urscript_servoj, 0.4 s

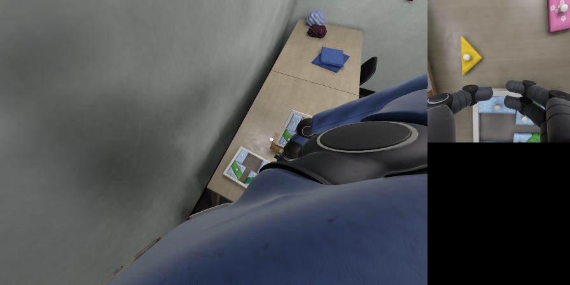R joints 44 93 -104 130 -38 -32 -4, 236 -527 63, -1 0 -100, -43 90 1, 19, tips 0 -21 158, 15 21 160, -15 20 160. Torso joints 903. Base. Head -30 58. Camera 113 -45 929, 46 -26 -85, -50 -87 0
servoj([0.7751, 1.6156, -1.8124, 2.2713, -0.6572, -0.5587, -0.0758])
rq_move(223)
set_thumb([0.000, -0.021, 0.158])
set_index([0.015, 0.021, 0.160])
set_middle([-0.015, 0.020, 0.160])
set_torso([0.903])
set_base([0.000, 0.000, 0.0000])
set_head([-0.5236, 1.0080])

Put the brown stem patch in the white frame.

servoj([0.7752, 1.6159, -1.8125, 2.2722, -0.6554, -0.5593, -0.0766])
rq_move(222)
set_thumb([0.000, -0.022, 0.158])
set_base([-0.007, -0.001, -0.2147])
